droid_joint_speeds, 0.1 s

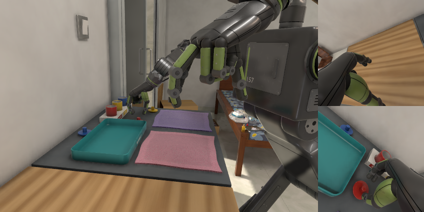R joints 94 79 -109 129 -137 72 -94, 416 -347 57, 0 0 -100, 91 -42 0, 34, tips 15 22 125, 24 72 125, 6 71 125, -10 40 66, -21 39 59. L joints 85 63 -51 125 75 -100 55, 422 253 268, 0 0 -100, -100 0 0, 96, tips 15 12 123, 24 -105 124, 6 -106 125, -10 -40 66, -21 -39 60. Torso joints 399. Base. Camera 596 548 346, -28 -92 -28, -96 29 2

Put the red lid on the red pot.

[-0.21, -0.04, -0.09, -0.06, -0.26, -0.15, 0.16, 0.66, 0.000, 0.029, -0.010, 0.000, 0.000, 0.000, -0.008, -0.013, -0.005, 0.000, 0.000, 0.000, 0.000, 0.000, 0.000, 0.00, -0.01, 0.00, -0.01, 0.00, 0.00, 0.00, 0.00, 0.000, 0.000, 0.000, 0.000, 0.000, 0.000, 0.000, 0.000, 0.000, 0.000, 0.000, 0.000, 0.000, 0.000, 0.000, -0.001, 0.000, 0.000, 0.00]
